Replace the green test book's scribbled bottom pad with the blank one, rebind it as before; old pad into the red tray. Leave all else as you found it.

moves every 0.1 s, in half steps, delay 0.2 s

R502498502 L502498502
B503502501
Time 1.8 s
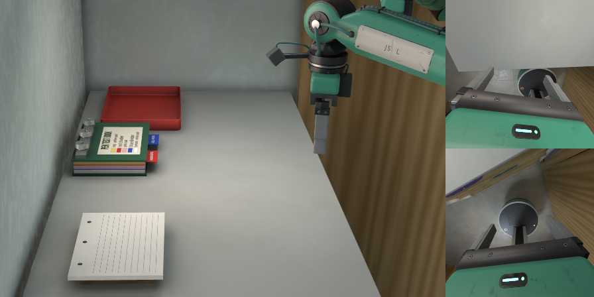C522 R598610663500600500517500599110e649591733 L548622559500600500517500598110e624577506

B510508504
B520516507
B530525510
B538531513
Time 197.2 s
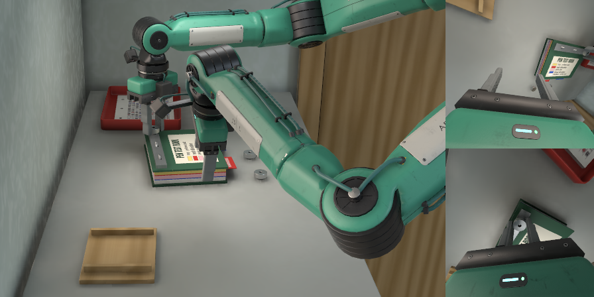C522 R466652636500600500574500567027e553596672 L495636562493592537483462591075e551612469

R504498500500618500500
R504498500500618500500
R504500500500600500510e500512484
R504498500500520500508
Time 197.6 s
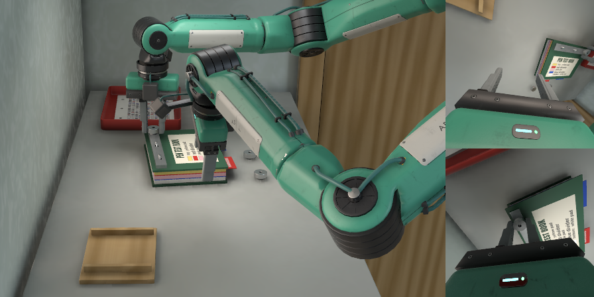C522 R466652636500600500600500494027e554600669 L495636562493592537483462591075e551612469

R502498498500430500500
R500498498500388502500
R502498498500382502500
R502496498500382500500e490476508
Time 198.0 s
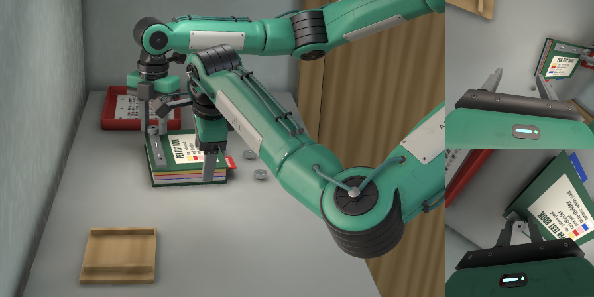C522 R467652636500600500594500467035e554601669 L495636562493592537483462591075e551611469

R502496500500382500500
R502496500500382500500
R502498498500380500500
R502496500500382500500e492480502
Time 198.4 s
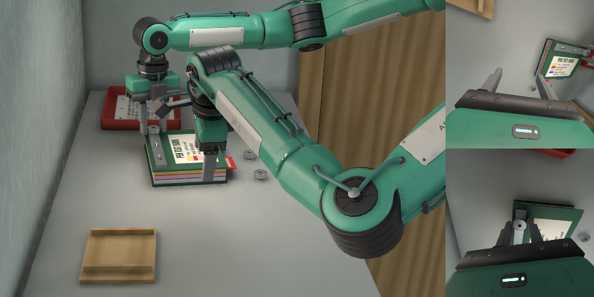C522 R466652636500600500590500543035e553597671 L495636562493592537483462591075e551611469

R504498500500382500500
R502496500500382502500
R502498498500382500500
R502498498502382500500e490482498
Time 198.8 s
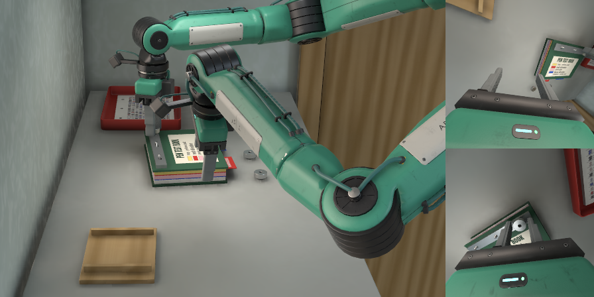C522 R466652636500600500511500599035e552593673 L495636562493592537483462591075e551611469

R502498498500380500500
R502496500500382500500
R502498500500382500500
R502496500500382502500e492484500
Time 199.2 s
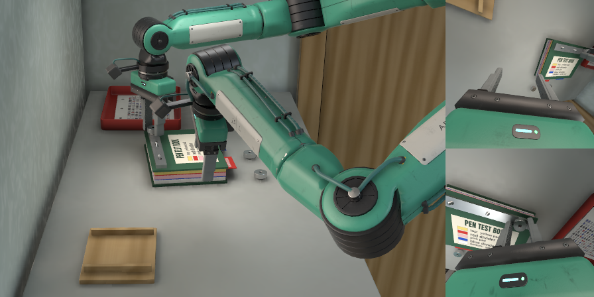C522 R466652636500600500429500570035e552590674 L495636562493592537483462591075e551611469

R502496498500380502500
R502496498500382500500
R502498498500382500500
R502498500500380502500
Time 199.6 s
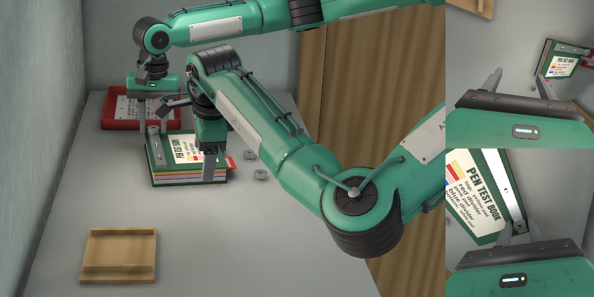C522 R466652636500600500401500488035e551587675 L495636562493592537483462591075e551611469

R502498500500382502500e492486498
R502496500500382500500
R502496498502390500500
R502498498500432502500
